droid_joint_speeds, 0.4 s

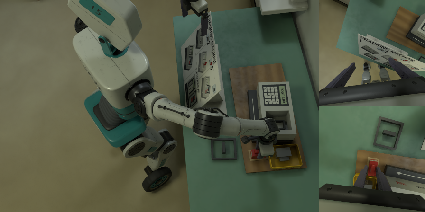R joints -23 126 -24 91 -45 48 14, 355 -579 866, 0 0 -100, 51 86 0, 32. L joints 121 7 -94 75 -61 98 -111, 441 -9 1110, 0 0 -100, 0 -100 0, 128. Torso joints 336. Base. Camera -160 -862 2385, 17 43 -89, 82 -56 -11

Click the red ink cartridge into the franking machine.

[0.00, 0.00, 0.00, 0.00, 0.00, 0.00, 0.00, 1.00, 0.00, 0.00, 0.00, 0.00, 0.00, 0.00, 0.00, 0.00, 0.000, 0.000, 0.000, 0.000]
